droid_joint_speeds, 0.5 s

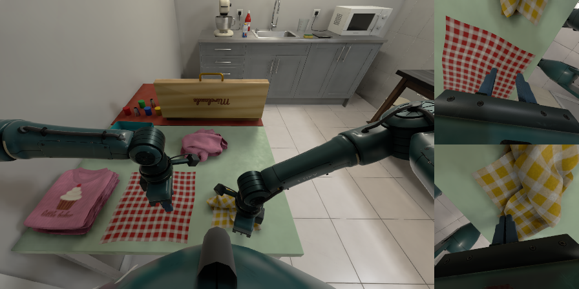R joints 88 24 -122 117 -109 61 -153, 319 -77 814, 0 1 -100, 95 -32 -1, 2. L joints 90 42 -104 123 82 -78 1, 352 135 912, 0 -1 -100, -99 -16 0, 40. Torso joints 417. Base. Head 0 43. Camera 112 0 1350, 73 0 -68, 0 -100 0

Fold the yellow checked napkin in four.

[0.09, 0.11, 0.12, 0.13, 0.12, 0.13, 0.45, 1.00, 0.00, 0.00, 0.00, 0.00, 0.00, 0.00, 0.00, 0.64, 0.000, 0.000, 0.000, 0.000, 0.00, 0.00]
